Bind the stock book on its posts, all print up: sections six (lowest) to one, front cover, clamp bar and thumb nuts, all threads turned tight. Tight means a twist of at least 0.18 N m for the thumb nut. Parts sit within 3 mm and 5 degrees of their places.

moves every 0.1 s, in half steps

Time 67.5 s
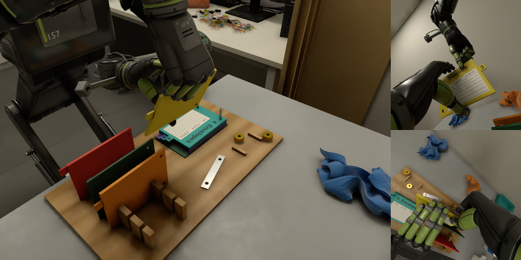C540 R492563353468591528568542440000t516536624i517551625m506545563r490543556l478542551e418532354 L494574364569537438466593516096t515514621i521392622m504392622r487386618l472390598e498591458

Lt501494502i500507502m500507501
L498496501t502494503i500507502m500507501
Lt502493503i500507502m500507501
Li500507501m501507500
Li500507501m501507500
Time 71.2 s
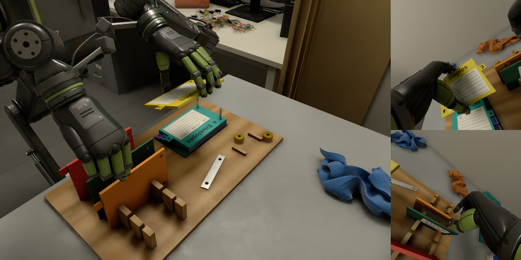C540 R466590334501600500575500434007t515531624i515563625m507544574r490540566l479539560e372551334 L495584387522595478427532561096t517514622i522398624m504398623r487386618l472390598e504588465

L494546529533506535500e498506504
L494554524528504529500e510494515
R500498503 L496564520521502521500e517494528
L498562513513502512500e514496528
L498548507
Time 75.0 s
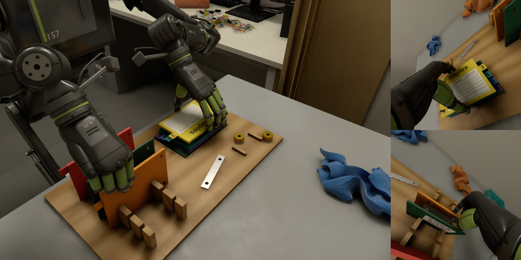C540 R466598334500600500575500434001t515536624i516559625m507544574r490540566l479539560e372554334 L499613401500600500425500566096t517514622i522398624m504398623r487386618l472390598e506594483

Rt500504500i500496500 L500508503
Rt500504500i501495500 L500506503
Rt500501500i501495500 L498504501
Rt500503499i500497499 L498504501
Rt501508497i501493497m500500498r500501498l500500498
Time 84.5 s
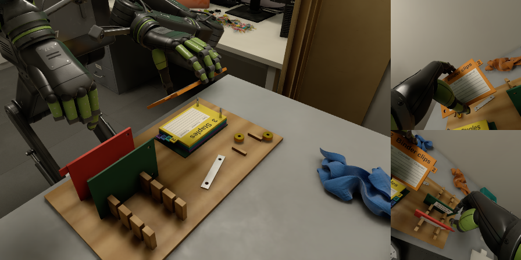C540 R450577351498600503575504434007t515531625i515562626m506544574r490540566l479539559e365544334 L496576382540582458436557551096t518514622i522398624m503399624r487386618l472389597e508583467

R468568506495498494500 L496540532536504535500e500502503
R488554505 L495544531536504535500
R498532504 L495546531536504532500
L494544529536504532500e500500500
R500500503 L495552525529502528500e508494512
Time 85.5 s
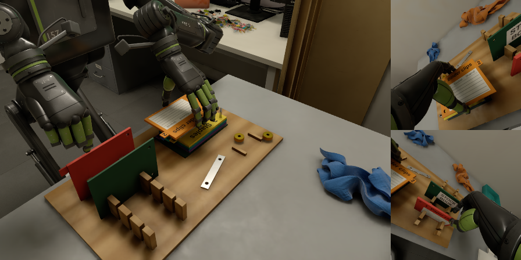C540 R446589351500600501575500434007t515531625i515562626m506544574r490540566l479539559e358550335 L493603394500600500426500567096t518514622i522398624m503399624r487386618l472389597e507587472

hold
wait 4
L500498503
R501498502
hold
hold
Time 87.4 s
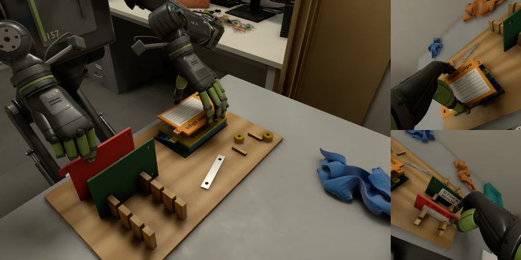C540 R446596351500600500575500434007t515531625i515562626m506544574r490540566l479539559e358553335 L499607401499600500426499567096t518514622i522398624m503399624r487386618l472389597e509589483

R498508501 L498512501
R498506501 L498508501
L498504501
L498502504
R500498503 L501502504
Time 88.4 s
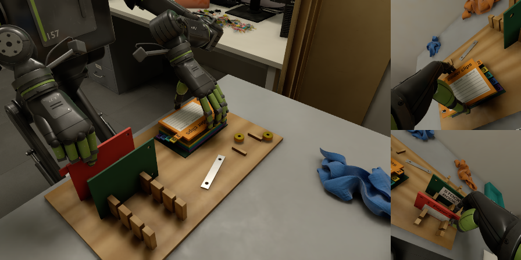C540 R446598351500600500575500434007t515531625i515562626m506544574r490540566l479539559e358554335 L500610401499600500426499567096t518514622i522398624m503399624r487386618l472389597e509590484

L500500503
hold
hold
hold
Rt500506500i500494500 L498500501
L498502501
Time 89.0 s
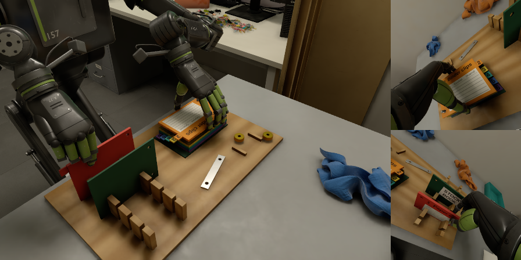C540 R446598351500600500575500434003t515533625i515560626m506544574r490540566l479539559e358554335 L500611401499600500426499567096t518514622i522398624m503399624r487386618l472389597e508590484

Ri501494500 L498504501
Rt500505500i501494500 L500504503
Rt500505500i501494500 L500502503
Rt500501499i500496499 L500502503
Rt501505498i501493497m500500499r500500499
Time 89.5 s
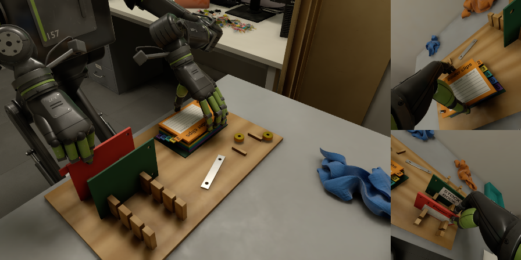C540 R446598351500600500575500434000t515536625i516553626m506544574r490540566l479539559e358553335 L500612401499600500426499567096t518514622i522398624m503399624r487386618l472389597e508591485

Rt501511496i502490496m500500497r500500497l500500498 L498502501
Rt501516494i502489495
Ri502490495m500500497r500500497l501500497 L498500501
Rt501515495m500500497r500500497l501501497
Rm500500497
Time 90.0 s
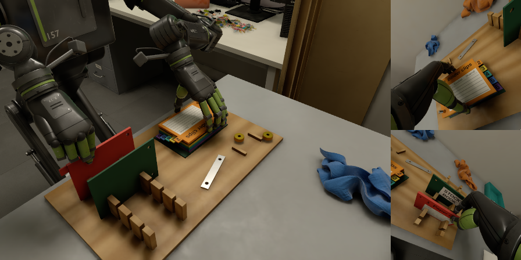C540 R446598351500600500575500434000t515538624i517554626m506544569r490540561l479539556e358554335 L499613401499600500426499567096t518514622i522398624m503399624r487386618l472389597e508591485

Rm500500497r500500497l500500498 L500498503
Rt501512496m500500497r500500497l500500498
R500494503 Lt499491502i500505501m500506500
R500476503i502487495m500500497r500501498l500501498 Lt500497501i500502500m500502500
R500452503 Lt500501500i500499500m500499500r500499499l500499499
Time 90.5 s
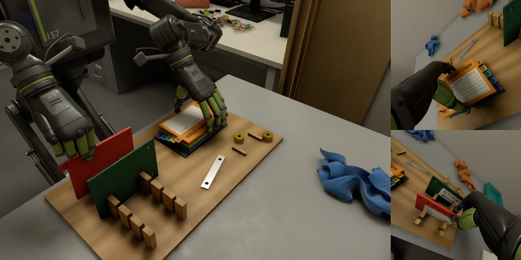C540 R446595351500600500575500434000t515538624i517554626m506544565r490540558l479540553e358553335 L500613401499600500426499567096t518515622i522398624m503398623r487386618l472389597e508591485

R498430501 Lt500503499i500497500m500497500r500496498l500497497
R500418503m500501498r500501499l500501499 L500494503t500504499i500496500m500495500r500494496l500495496
R501406502 L500476503t499508495i500488495m500488497r500488491l499491491
R507402499500500503500 L498452501499500498500t498504497i499491496m500491497r500493494l499494494
R529412485508500509500t502512496r499501499l500501499 L500426500496498495500t498501498i499495497m501494498r500499499l500499499e516464476
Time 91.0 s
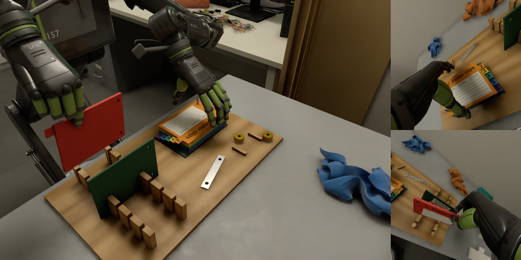C540 R448572350498600501575502434000t515539624i517554626m506545563r490541557l478541552e362544334 L499606401500600500426500567096t516521618i522387620m503387621r487376610l471381589e509590483

R556432470516500518500e574458502 L499412498491498489500t499498501m501499500r500506504l501503503
R577458457521498524500 L500422494480498480500r500508506l501507507
R585476452522498526500 L502438490472496471500r500508506
R585486458521500524500 L502452490470494468500l500505505
R583488465520502523500 L499454490470494468500t499499500r500503502
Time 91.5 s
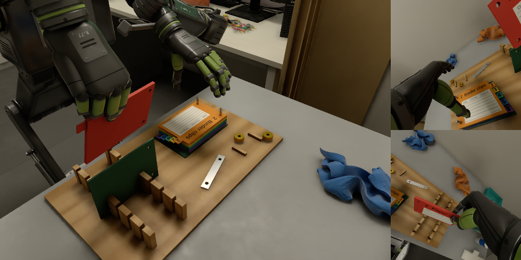C540 R468563339476595520572531438000t515539624i517554626m506545563r490542556l478542551e387536337 L501589398523595479427531561096t516520620i521387620m504387621r487386618l472388597e511583480

R584492490516502518500 L499454490468494467500
R589494520510500515500 L501452489466494464500
R583496547505500509500 L501452486464494462500
R568498563 L501454486466494464500e502498496
R549498556 L497454481466496464500e498500491
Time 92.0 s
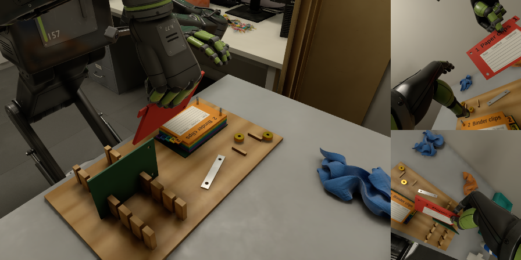C540 R488562349467590528568543441000t515539624i517554626m506545563r490542556l478542551e413531350 L503576393553572454441569541096t515519619i521387620m504387621r487386618l472389598e511583479

R533498540 L490458474467496465500e494502481
R517498522 L470470457471494470500e482508452
R505500509 L448482437478496474500e467512423
L436492426483498480500e456510411
L434498427487498485500e452510415
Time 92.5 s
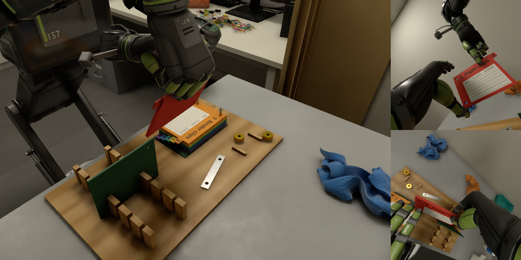C540 R492562352468591527568542440000t515539624i517554626m506545563r490542556l478542551e418531354 L492569377569546443459589522096t515519619i521387620m504387621r487386618l472389598e505585464

L446500444489498491500e458506433
L461500462492498494500
L479498482496500495500
hold
L498498501
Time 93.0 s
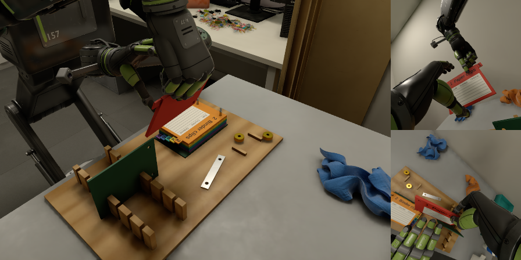C540 R492562352468591527568542440000t515539624i517554626m506545563r490542556l478542551e418531354 L485569370571540442463591518096t515519619i521387620m504387621r487386618l472389598e498586453

hold
hold
L506504495500498497500
L517510486500496494500
L524514482502496496500
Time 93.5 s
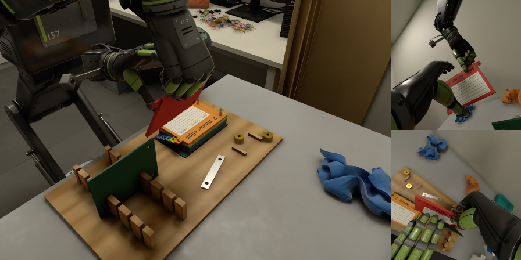C540 R492562352468591527568542440000t515539624i517554626m506545563r490542556l478542551e418531354 L488571368573538443465592517096t515519619i521387620m504387621r487386618l472389598e498586453

L524512482
L524510485
Rt503512496r500501499 L521508487499500498500
L513502491
L506494498e503490497
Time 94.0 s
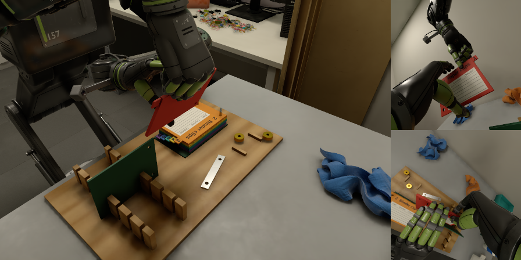C540 R492562352468591527568542440000t516538624i517554626m506545563r490543556l478542551e418531354 L493573364574538444466592517096t515519619i521387620m504387621r487386618l472389598e498587454

L501492502500500500500
hold
hold
hold
L501498502497504500500
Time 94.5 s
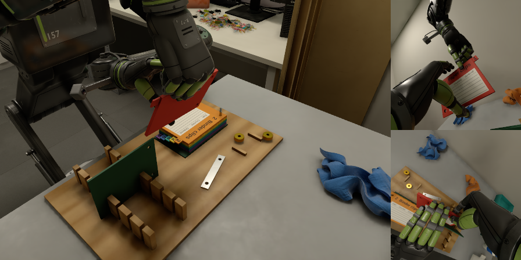C540 R492562352468591528568542440000t516538624i517554626m506545563r490543556l478542551e418531354 L493573364574538444466592517096t515519619i521387620m504387621r487386618l472389598e498585454

L501498502496508501500
L503500503496510501500
L503498503496508501500
L500498503
hold
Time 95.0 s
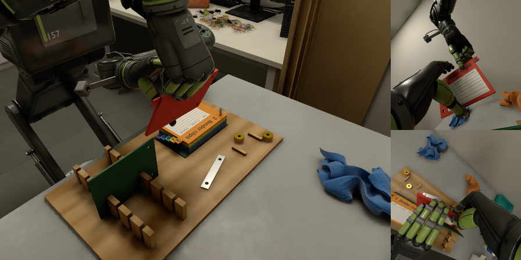C540 R492562352468591528568542440000t516538624i517554626m506545563r490543556l478542551e418531354 L494573363570537438466593516096t515519619i521387620m504387621r487386618l472389598e500586457

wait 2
Lt500495502i501506502m500507501
Lt501488504m499507501
Lt501496502i501506502m499507501
Lt502495502i500507502m500507501
Li500507502m500507501
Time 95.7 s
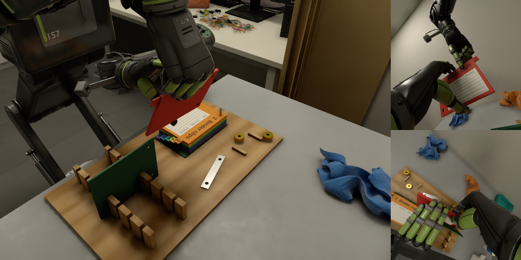C540 R492562352468591527568542440000t516538624i517554626m506545563r490543556l478542551e418531354 L494573363570537438466593517096t515514622i522395622m504395623r487386618l472389598e500586457

Li500507502m500507501
Lt501493502i500507501m500507500
Lt502488503i500507501m500507500
hold
Lt501487504i500507501m500505501
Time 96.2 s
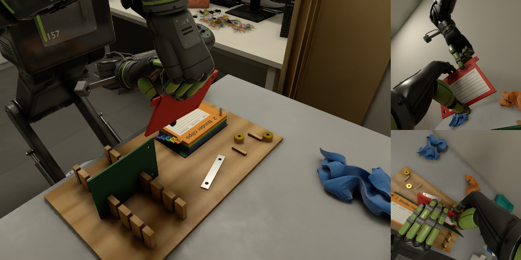C540 R492562352468591527568542440000t516538624i517554626m506545563r490543556l478542551e418531354 L494573363570537438466593517096t518514622i522399623m503399623r487386618l472389598e500586457

Lt500488503
Lt499488503
Rt501509497i501490496
Rt500503499i500497499
Rt500499500i500501500
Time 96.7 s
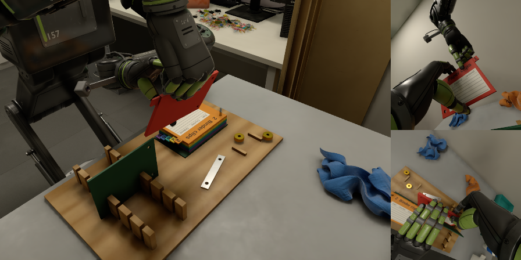C540 R492562352468591527568542440000t516538624i516555626m506545563r490543556l478542551e418531354 L494573363570537438466593517096t517515622i522399623m503399623r487386618l472389598e500586457

Rt500497500i500503500
Rt500495500i500505500
Rt500493500i499507500m500498503r500498504l501498503
Rt499496500m500499503r500499503l500499503
Ri499503500m500499508r500498507l501498506
